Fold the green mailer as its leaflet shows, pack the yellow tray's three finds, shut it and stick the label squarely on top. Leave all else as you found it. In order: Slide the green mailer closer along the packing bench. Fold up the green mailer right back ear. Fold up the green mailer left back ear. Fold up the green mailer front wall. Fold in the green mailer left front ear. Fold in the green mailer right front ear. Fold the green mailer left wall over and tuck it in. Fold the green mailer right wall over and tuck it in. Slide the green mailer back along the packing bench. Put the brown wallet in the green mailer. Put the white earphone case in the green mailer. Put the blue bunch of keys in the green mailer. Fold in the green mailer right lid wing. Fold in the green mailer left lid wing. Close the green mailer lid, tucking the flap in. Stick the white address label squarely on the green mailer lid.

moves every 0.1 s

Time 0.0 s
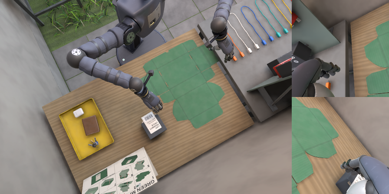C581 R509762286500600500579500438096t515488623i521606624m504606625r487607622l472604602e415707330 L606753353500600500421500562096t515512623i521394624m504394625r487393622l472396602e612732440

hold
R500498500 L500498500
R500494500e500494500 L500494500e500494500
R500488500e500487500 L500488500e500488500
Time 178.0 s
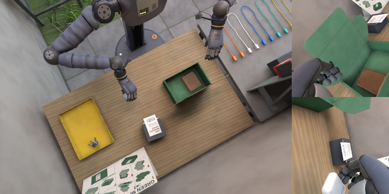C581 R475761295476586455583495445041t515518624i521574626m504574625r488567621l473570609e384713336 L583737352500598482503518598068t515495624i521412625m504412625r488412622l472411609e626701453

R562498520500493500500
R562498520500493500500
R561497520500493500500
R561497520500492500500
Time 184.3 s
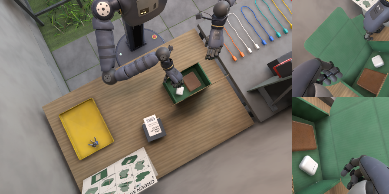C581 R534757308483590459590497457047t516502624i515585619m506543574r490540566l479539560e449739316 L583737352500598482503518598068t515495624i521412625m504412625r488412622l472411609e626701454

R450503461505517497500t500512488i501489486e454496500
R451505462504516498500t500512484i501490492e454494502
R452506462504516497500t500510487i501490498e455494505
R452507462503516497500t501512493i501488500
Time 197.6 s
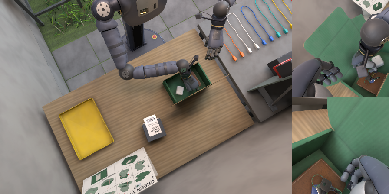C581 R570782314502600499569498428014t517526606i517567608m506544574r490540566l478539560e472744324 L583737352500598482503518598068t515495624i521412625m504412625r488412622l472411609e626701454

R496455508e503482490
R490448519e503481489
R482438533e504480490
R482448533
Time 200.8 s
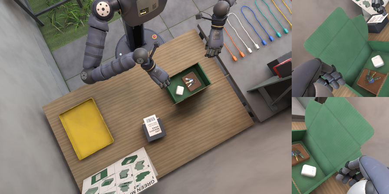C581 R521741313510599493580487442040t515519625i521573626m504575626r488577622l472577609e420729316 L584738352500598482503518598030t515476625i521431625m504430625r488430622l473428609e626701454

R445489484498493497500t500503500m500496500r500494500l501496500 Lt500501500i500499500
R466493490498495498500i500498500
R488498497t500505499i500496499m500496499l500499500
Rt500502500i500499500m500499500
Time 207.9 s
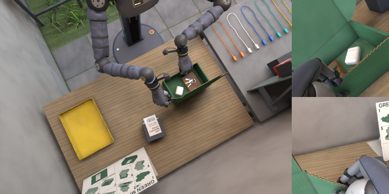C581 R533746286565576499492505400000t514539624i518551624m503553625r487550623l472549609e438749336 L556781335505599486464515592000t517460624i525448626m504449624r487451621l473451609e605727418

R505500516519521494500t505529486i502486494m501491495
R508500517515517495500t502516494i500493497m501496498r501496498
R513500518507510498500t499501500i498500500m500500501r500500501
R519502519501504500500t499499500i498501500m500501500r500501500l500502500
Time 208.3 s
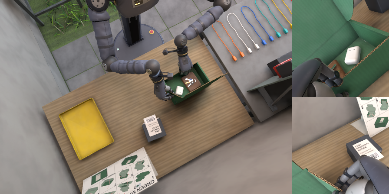C581 R535745293569573496468524408001t515538625i519554625m503554626r487550623l472549609e448751338 L556781335506599486464515592000t517460624i525448626m504449624r487451621l473451609e605727418

R524505517499501501500t499498499i499501499m500502499r500503500l500503500e517500503
R527508514499500501500t500501499i500496498m500499499r500502500l500502500
R529510511499501501500t500501499i500495498m500501499r500503500l500502500e519497502
R529512508499501501500t500496499i501502498m500509500r500510500l499512500e517493499
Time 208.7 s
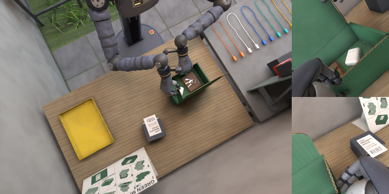C581 R544747299567573491465522409011t515532625i516561626m503555625r487552623l472552609e455751339 L556781335506599486464515592000t518459623i526447626m504449624r487451621l473451609e605727418

R530512504498500501500t500494499i501506499m500511500r500514499l500515500e515488495
R528511500498500501500t500496499i503504498m501508500r501507499l501511500e515488495
R524508497498501501500t500495500i503507499m501506500r500508499l500508500
R520506494499501501500t500495500i503508499m501506500r500508500l500508500
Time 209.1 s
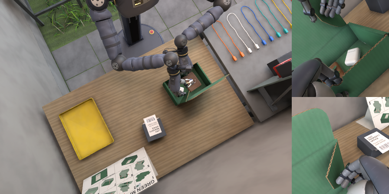C581 R554750300566574488463519409023t515527624i519566624m504565625r488564622l472566609e462747338 L556781335505599486464515592000t518459623i526447626m504449624r487451621l473451609e605727418

R518504492499501501500i504508500
R513503492499501501500i504506501l501504500
hold
R502502497i501501501 L498511502
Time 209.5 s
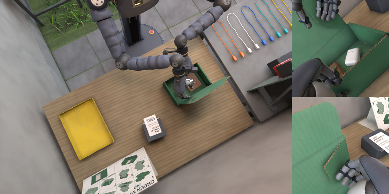C581 R561751297565575486461517409035t515523624i523574624m504571625r487571622l473574609e467745339 L556781335505599486464515592000t518459623i526447626m504449624r487451621l473451609e605727418

hold
Ri500500501
Ri500500501
Ri500499501
R502502496500498500500
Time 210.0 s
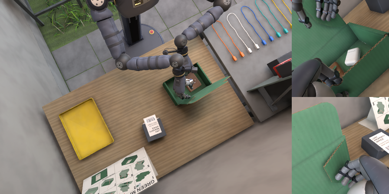C581 R561751297565575486461516409034t515522624i523573626m504571625r487571622l473574609e467745339 L556781335506599486464515592000t518459623i526447626m504449624r487451621l473451609e605727418

R506503493500496500500i499499500
R506503492500496501500
R504502495i499500500
R502501497500499500500i499501500
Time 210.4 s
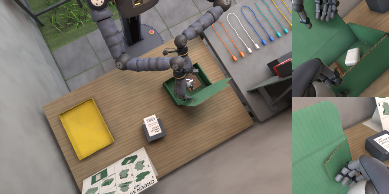C581 R562752295565575488465516408033t515522624i522571625m504571625r487571622l473574609e467744338 L556781335506599486464515592000t518459623i526447626m504449624r487451621l473451609e605727418

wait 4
Ri500502501
hold
hold
R497500504501499500500i500503500
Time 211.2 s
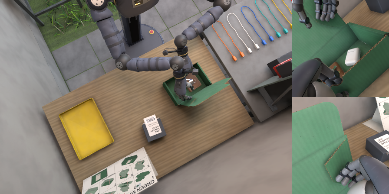C581 R562752295565575489466516407033t515522624i521570626m504571625r487571622l473574609e467744338 L556781335506599486464515592000t518459623i526447626m504449624r487451621l473451609e605727418

R489495512502498499500
R482492519502498499500 L498508502
R477493522503498499500e480508498 L498503502
R474493525503498499500i501501500e478508499 L498501502
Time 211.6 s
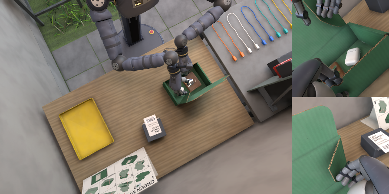C581 R554749304567574493468520407035t515522624i521573626m504571625r487571622l473574609e461747338 L556781335505599487464514592000t518459623i526447626m504449624r487451621l473451609e605727418

R472490528502498499500i501500500e479508500
R478490523501498499500
R489496512i500498500
R497500503
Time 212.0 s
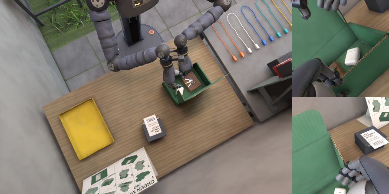C581 R547746311568573495470521407034t515522624i521572626m504571625r487571622l473574609e454750338 L556781335505599487464514592000t518459623i526447626m504449624r487451621l473451609e605727418

hold
hold
hold
hold
R500500501
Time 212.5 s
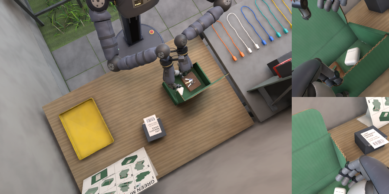C581 R547746311568574495471521407034t515522624i521571626m504571625r487571622l473574609e454750338 L556781335505599487464514592000t518459623i526447626m504449624r487451621l473452609e605727418

hold
R501500501
hold
hold
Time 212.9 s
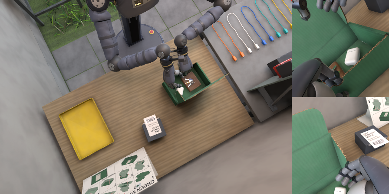C581 R547746312568574495471521407034t515522624i521571626m504571625r487571622l473574609e455750338 L556781335505599487464514592000t518459623i526447626m504449624r487451621l473452609e605727418

L500499500t500479491i494515494m500506498r501502499
L500498500t500493497i498504498m500502499r500501500
Lt500501500i501499500m500499500r500499500l500499500
L501494500i502500500m500500499r500500499
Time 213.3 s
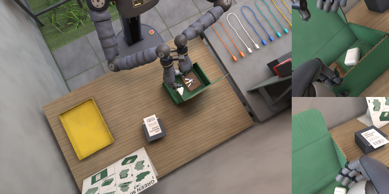C581 R547746312568574495471521407034t515522624i521571626m504571625r487571622l473574609e455750338 L555781335505599487464514592000t518461624i525445627m504448625r487450622l473451609e605727418

L501474500t500501500i501499500m500499500r500499500l500498500e504485498
L504453502499499501500t500502500i501498500m500498500r500497500l500497500e509475501
L517448508497498504500t499507500i501490500m500491500r500490500l498490501e518475519
R499502502500498501500t500503500i500497500m500498500r500498500l500498500 L531456516494497508500t498514500i500486499m500486500r500485501l499484501e524480540
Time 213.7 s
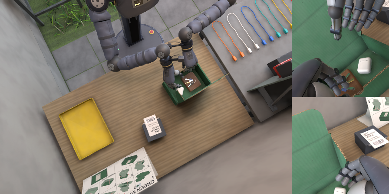C581 R547746312568574496471521407033t515522624i521571626m504571625r487571622l473574609e454749338 L560763337501599484462515591011t518466624i526439627m504442625r487444621l472444609e609719420

R502506508495490507500t501504500m500499500 L542464522492496511500t498511500i497489499m500488500r500489500e526483557
R504510514490481514500t500502500m500498500l500498500 L548469524491495512500t498506500i497495499m500492500r500491500e523485566
R504512516488477517500t500504499i500497499 L549472523491494513500i497499500r500494500l500493500e516487567
R503512517488476517500t501510498i499494498m500497499 L549473519490494513500i498500500r500496500e509485563
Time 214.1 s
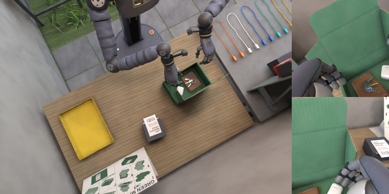C581 R548751318552585501495504400025t515527623i521567625m504568625r487570622l473571610e453747336 L579749346486594470452519585029t515475624i523431626m504431625r487431622l472431610e618712447

R503513517488476516500t500499500i500501500m499500500 L549476504489494512500
R503513517488476516500t500496501i500503501 L551479488489494512500
R504514517489476517500m500501501 L550483475490494512500
R505515517488475517500 L549485469489493511500i499500500
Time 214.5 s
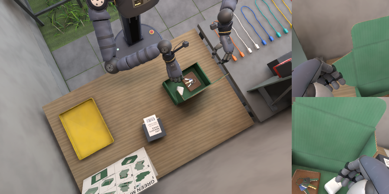C581 R549757325530596499531490405028t515526624i521569625m504569625r487570622l473571610e452743333 L600740340473585454441523577029t515475624i522431626m504431625r487431622l472429610e619709460

R505518518488475517500 L546486467489492511500
R503521518489477516500t500502500i500497500m500497500r500497500l500497500e503490495 L543489468490493510500t500497501i500503500m500503501r500503500l500503500
R503528515491482512500t500504499m500498499 L526503469492495508500t500495499i500504499m500501500
R502536509494488508500t500502500i500498500m500498500 L507517471495496505500t500498500i500502500m500502500
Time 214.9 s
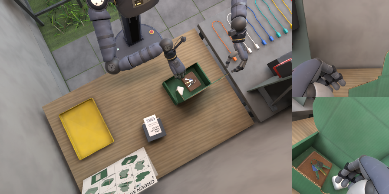C581 R549768331511599490560486421023t515528624i521566625m504566625r487567622l472569610e453740332 L615738326467574441431524569023t515472624i521434625m504433625r487433622l472431610e619711453

R500540505497494504500t500504500i500498500m500499500 L491527475498498502500
R499537501t500500501i500496500m500498500r500496500l500496500 L485527481499499500500t500498500i500503500m500504500r500504500l500505500e495516482
R499523500t500503501i500495500m500495500r500494500l500495500 L488518490t500497500i500505500m500505500r500505500l500506500
R500508501500500500500t500503500i500495500r500494500l500494500 Lt500496500i500505500m500505500r500505500l500506500
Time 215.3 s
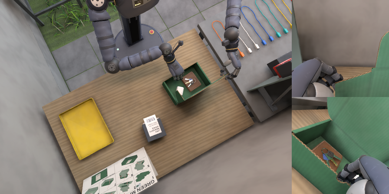C581 R549780332509599489563486424017t515530625i521562626m504563625r487562622l472564610e451745334 L610747319467573440430524567018t515470624i521437625m504437625r487438622l472436610e617718446

Rt500505500i500495500m500495500r500494500l500494500 Li500505500m500505500r500505500l500506500
Rt500505500i500494500m500495500r500494500l500494500 L500500501t500497500i500505500m500505500r500505500l500506500
Rt500504500i500494500m500495500r500494500l500494500 Lt500497500i500505500m500505500r500505500l500506500
Rt500505500m500495500r500494500l500494500 Lt500496500i500506500m500505500r500505500l500506499
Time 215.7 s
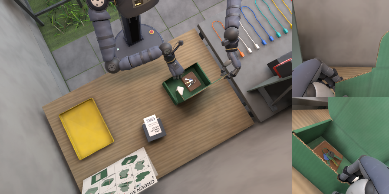C581 R549780332509599489563486424006t516536624i521556626m504557625r487555622l472557610e451745335 L610747320467573440430524567008t515466624i521443626m504443625r487444622l472444610e617718446

Rt500505500i500500499m500495500r500495500l500495500 Lt500496500i500506500m500505500r500505500
Rt499505500i500500499m500495500 Lt500496500i500505500m500505500r500505500
Rt499505500m500496500 Lt500496500r500503500
Rt501511496i499491498m500498498r501497499l501497500 Lt500494498i500505498m500501499r500505500l500504500
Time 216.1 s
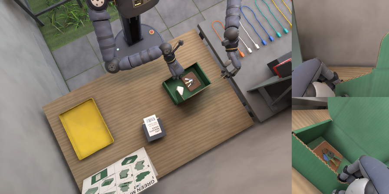C581 R549780332509599489563486424000t515540625i521557625m504553626r487552622l472553610e452745335 L610747320467573440430524567002t515465625i521447626m504448626r487449622l472447609e617718446

Rt503521490i499485495m501495496r501495498 Lt502482493i499511495m500503498
Rt504529484i499482492m501492494r501494497 Lt503472487i498515493m501506496
Rt503528485 Lt503471486i498515493m501507496
R499501500i497483493m500492497 Li499517493m501508496
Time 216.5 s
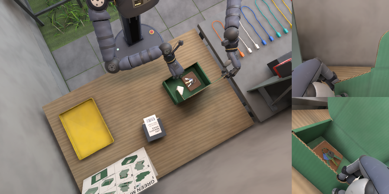C581 R549780332509599489563486424000t517541624i524554625m505552624r488550621l473550610e451745335 L610747320467573440430524568000t515461623i518449625m504448625r487452622l472451609e617718446

R500506500i495483492r501496498 Li501517492r500501499
R500511499t502528486i497482492
R499511499 Li496516492
hold
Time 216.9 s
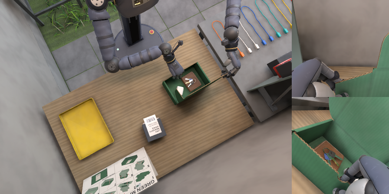C581 R550781332510599488563485424000t516542623i516554625m504552625r488550622l473550610e451746335 L610747320467573440430524567000t516461623i524450625m505448625r487453621l472451609e617718445

hold
Rt502527487m501492496
Rt503528486i503483493r500497498
L502500498
R499510499 L503501497
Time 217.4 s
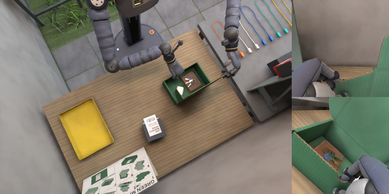C581 R550781332510599488563485424000t516542623i518554625m505553625r487551621l473550610e451746335 L610747320467573440430524568000t516461624i524450625m505448625r487453621l472451609e617718445

hold
L503500498
Rl500498499
Lt504472487
L502500500500499500500
